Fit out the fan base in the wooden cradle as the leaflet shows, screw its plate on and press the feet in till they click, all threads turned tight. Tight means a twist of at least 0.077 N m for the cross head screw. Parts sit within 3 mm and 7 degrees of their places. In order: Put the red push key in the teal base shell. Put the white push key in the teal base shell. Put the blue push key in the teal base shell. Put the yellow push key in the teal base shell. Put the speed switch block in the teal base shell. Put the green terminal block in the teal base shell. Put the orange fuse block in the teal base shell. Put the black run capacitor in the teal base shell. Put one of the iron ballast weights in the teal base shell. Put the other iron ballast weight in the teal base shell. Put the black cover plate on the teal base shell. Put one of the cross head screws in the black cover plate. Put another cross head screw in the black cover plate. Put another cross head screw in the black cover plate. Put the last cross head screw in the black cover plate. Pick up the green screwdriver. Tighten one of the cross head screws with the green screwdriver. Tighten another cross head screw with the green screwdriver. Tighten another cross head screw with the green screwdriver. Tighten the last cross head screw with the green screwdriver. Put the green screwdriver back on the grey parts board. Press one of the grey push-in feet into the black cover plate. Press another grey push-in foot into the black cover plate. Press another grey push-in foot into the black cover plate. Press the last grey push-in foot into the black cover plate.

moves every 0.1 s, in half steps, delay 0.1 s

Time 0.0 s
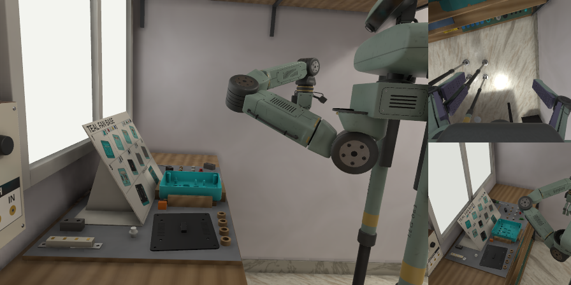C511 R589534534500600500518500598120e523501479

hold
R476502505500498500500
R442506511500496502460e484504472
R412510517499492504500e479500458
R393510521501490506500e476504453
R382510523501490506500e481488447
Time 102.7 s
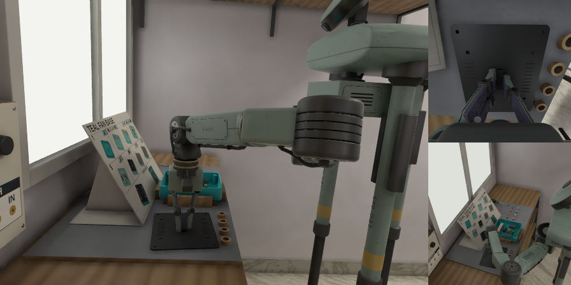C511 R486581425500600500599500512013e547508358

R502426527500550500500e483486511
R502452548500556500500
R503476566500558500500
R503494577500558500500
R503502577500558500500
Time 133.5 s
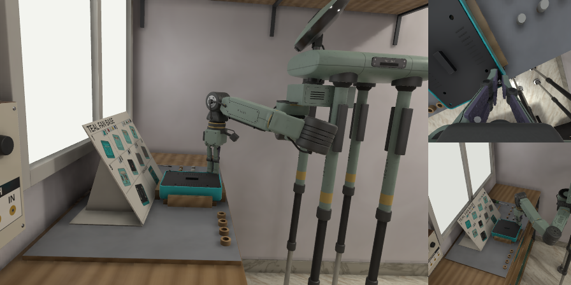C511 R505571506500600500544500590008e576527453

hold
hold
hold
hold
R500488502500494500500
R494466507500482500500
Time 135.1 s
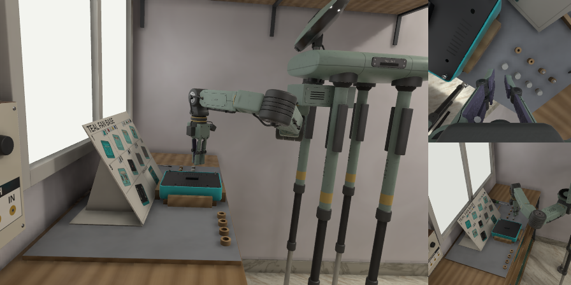C511 R485569531501600500423500564020e543506465

R454506557500412502500
R454506559502412502500e433502540
R454510557502416502500e436516537
R457520556502418500500e441506542
R466530543500434500500e457498535
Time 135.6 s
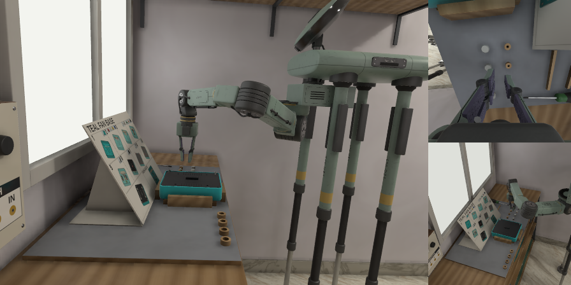C511 R473572547500600500401500489020e526504477

R483540523500458502500e475508519
R494534507502478502500
R500518500
hold
hold
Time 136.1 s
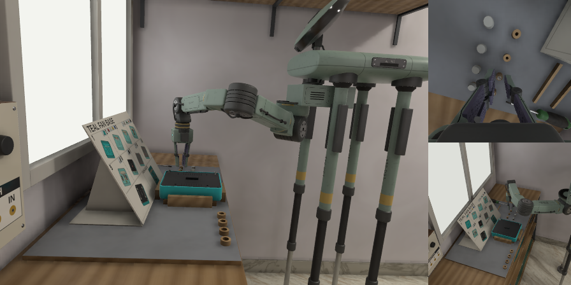C511 R469579551500600500408500462020e523506479

hold
R500516500
R500530500498500500480
R500522498
R500506500
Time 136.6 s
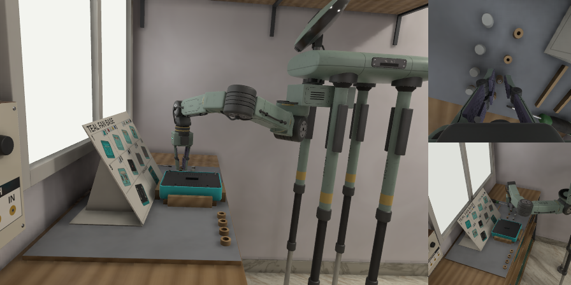C511 R469583551500600500407500462015e522508479

hold
hold
hold
hold
hold
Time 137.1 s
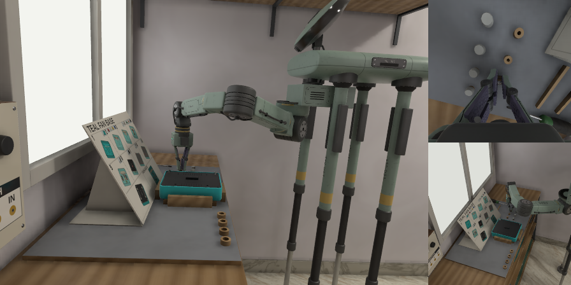C511 R469583551500600500408500462008e522508479

hold
hold
R500466498502486500500
R503430497502468500500e517470498
R507412485500440500500e521478490
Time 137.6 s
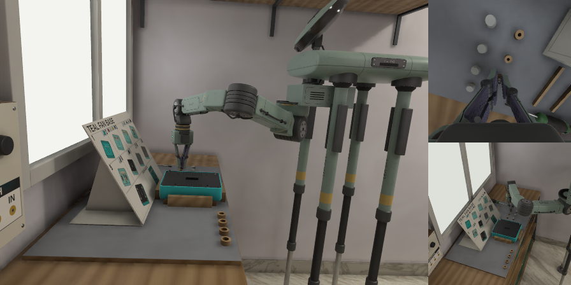C511 R469576551500600501412500452007e524504479

R514414473500414500500e525498479
R524438450500402500500e544494467
R532464429500398498500e562488461
R536488422500400498500e566508453
R537500420500398498500e571506457
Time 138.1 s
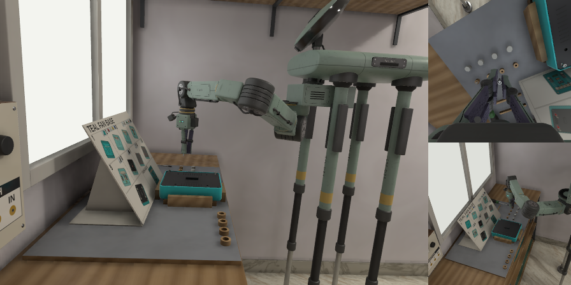C511 R476562537499600501481500402007e537503469

R536504422500400500500e577486466
R538502424498400500500e575496468
R536502424500398500500e571510469
R534502424500398498500e573500476
R535500426500400498500e577480487
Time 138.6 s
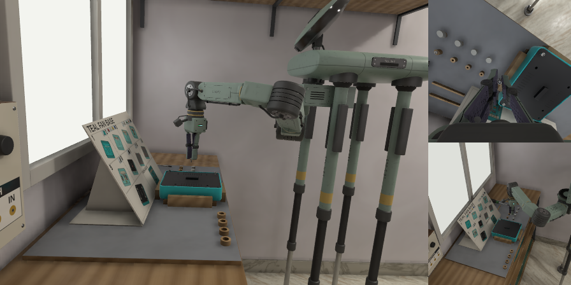C511 R486562516499600500568501427007e558503461

R535500426500398500500e571504483
R535500426500400500500e569514483
R536500422500398500500e574498492
R536498424500400498500e573480502
R537498420500398500500e568504497
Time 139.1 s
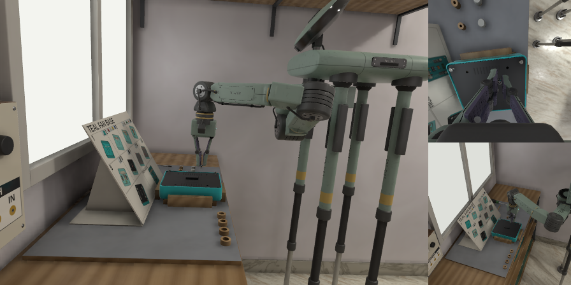C511 R496562495499600501599500513007e578502458

R537496418500400500500e564510498
R539498417500400500500e564496506
R538504422500408498500e559486511
R535512428498416500500e551488511
R521524451498442500500e529496507
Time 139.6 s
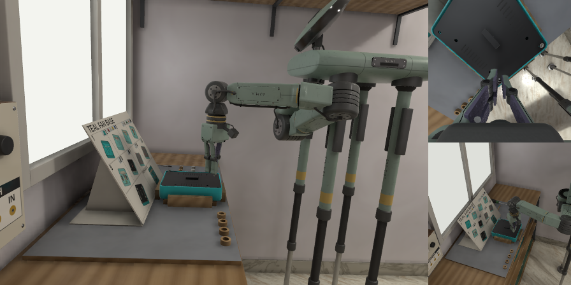C511 R506563474499600501553500585007e595502459

R509532479500468500500
R501524494500486500500
hold
hold
hold
R500504502
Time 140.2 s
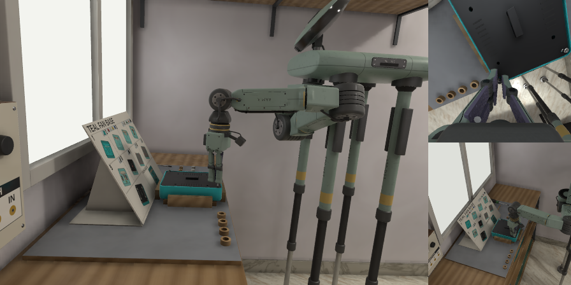C511 R507568471499600500540500592007e597502459

R500506502
R500508502502502502500
R500510502
R502510500
R502508500
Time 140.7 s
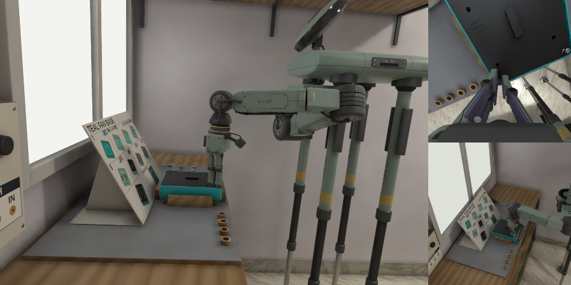C511 R507570472498600501541500591007e597504459

hold
hold
R502500502500546500500
R503502503500594500500
R505502503500614498500
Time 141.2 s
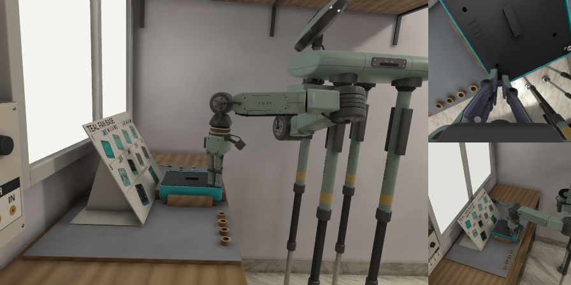C511 R507570472498600501560500580008e597507458

R506502501500614498500
R506502501500612500500e500538490
R506500499500612500500
R504500499500614500500
R505500497500612500500
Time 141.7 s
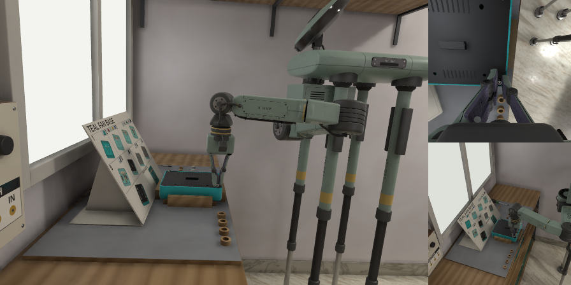C511 R508570472500600502599500488008e597515456

R505500497500616500500
R503502497500614500500
R503500497500614500500
R501500496500614500500e496506499
R499502496500616500500e498492502
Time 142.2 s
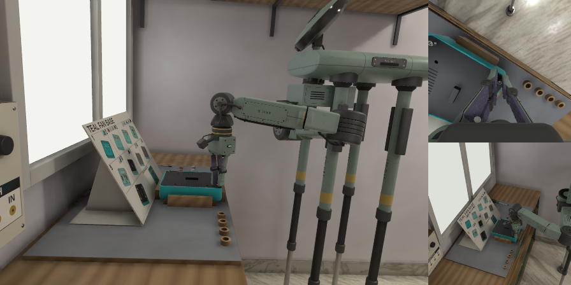C511 R510570471502600501539500408008e597521455

R499502496500614500500
R499500496500614500500
R497500495500614500500e500500500
R497500497500612500500e500488502
R497500497500614500500
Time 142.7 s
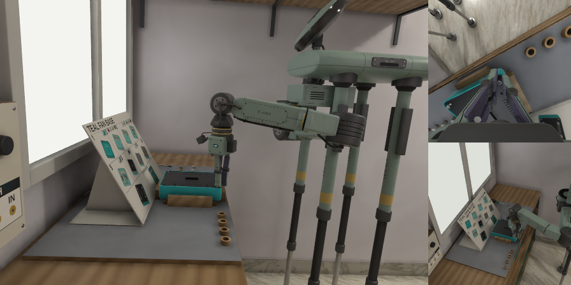C511 R509571470501600499438500421008e597520455

R495500497500614500500
R494500499500614500500
R494500501500612500500e498500500
R496500501500614500500e502484502
R495500503500614500500
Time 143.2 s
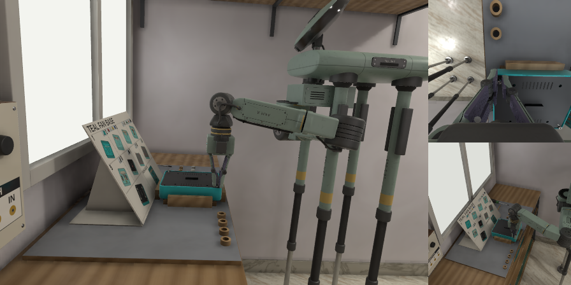C511 R508571469499600499401500516008e596522454

R497500503498612500500
R497500505498612500500
R497500505500612498500
R499500506500614498500
R499500504500608500500
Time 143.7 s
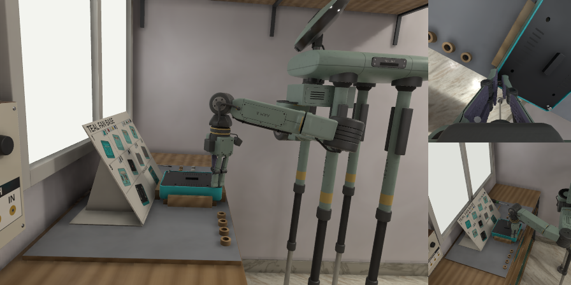C511 R507571470498600500463500593008e595527454

R500500502500568500500
R500500500500522500500
R500500500500504500500
hold
R500500500500500500512
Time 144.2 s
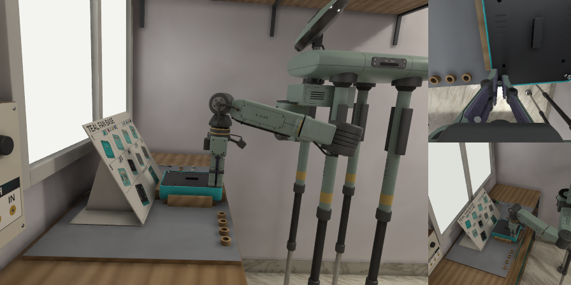C511 R507571471498600500504500600008e594528454

hold
hold
hold
hold
hold
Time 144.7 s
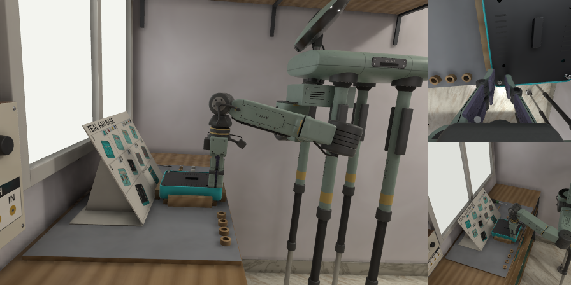C511 R507571471498600500504500600020e594528454

R500496500500498500500
R499472506500492500500
R494450517500482500500e493442505
R482454545500468500500e478420507
R469476575500458498500e456436504
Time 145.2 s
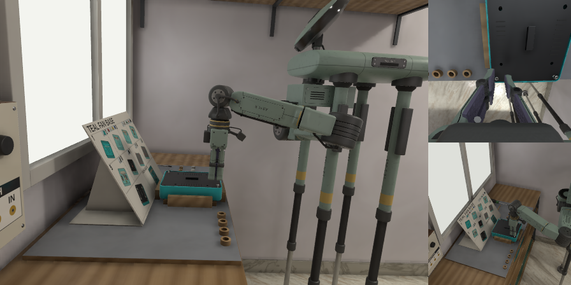C511 R505563476498600500490500599020e592518454

R459498597502446498500e434456503
R455512607502440500500
R454514613502434500500
R454512615502430500500e403478513
R452510612502430500500e399478520
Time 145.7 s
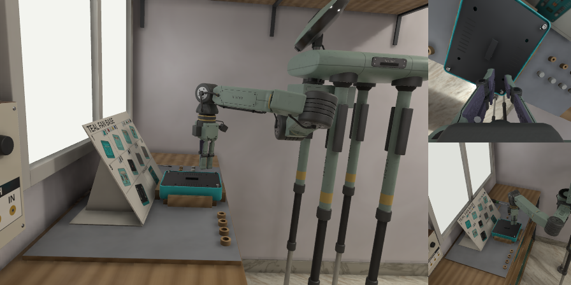C511 R493564504499600500438500578020e570508457

R454510613502430500500e399468530
R454508615502428502500e395472540
R452508614502426502500e392488543
R452508612502428500500e387512546
R452506614502430500500e391506557
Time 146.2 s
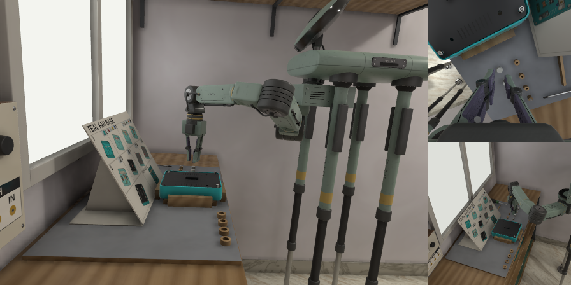C511 R480567535500600500403500523020e540504467

R454506613502434502500e403492566
R454510611502436502500e404512569
R460524595502442500500e416526563
R470542571502454500500e439522552
R482548543502468502500e464518531
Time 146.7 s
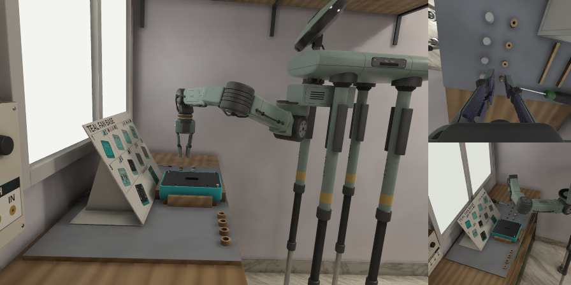C511 R470573561501600500405501470020e517506485

R493546515500482502500
R498530502
R500512498
R500500498502500500500
hold
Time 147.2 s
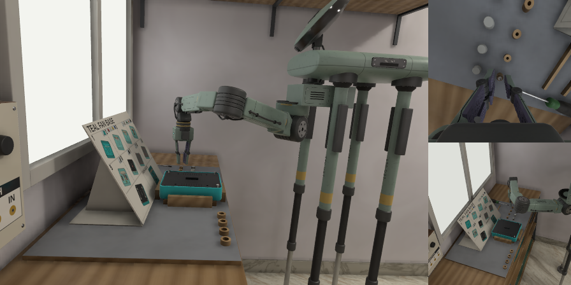C511 R469579563500600500407500462020e515509486

R500502500
R500516500
R500528500
R500522500
hold
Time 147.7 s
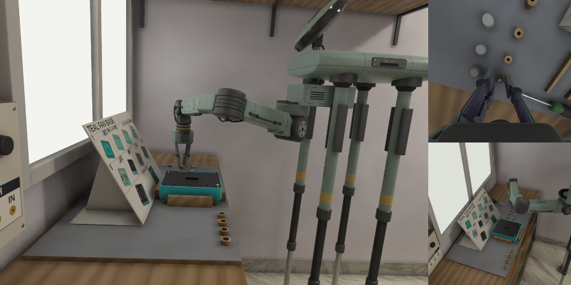C511 R469583563500600500407500462020e514511486

hold
R500500500500500500480
hold
hold
hold
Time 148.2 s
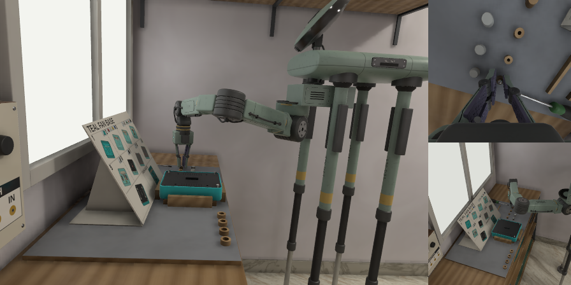C511 R469583563500600500407500462009e514511486

hold
hold
hold
hold
hold
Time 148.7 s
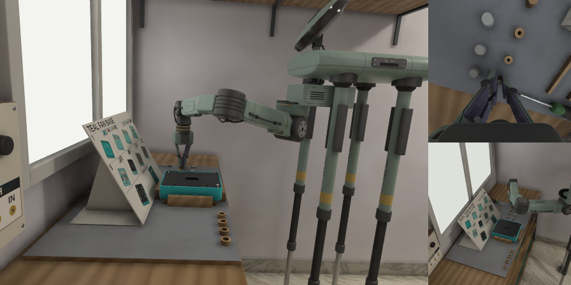C511 R469583563500600500407500462008e514511486

hold
R500464498500486500500
R499428494500466500500
R498408481500438500500e524452495
R498414465500414500500e529472482
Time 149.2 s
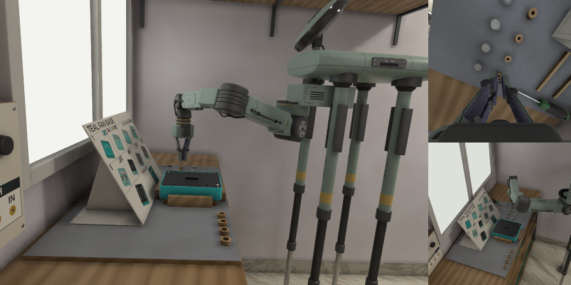C511 R469571562500600500420500440008e517504485

R498440438500402500500e539488466
R496466417500400500500e543508454
R496488409500400500500e549506454
R496502407500398498500
R498504411500400498500
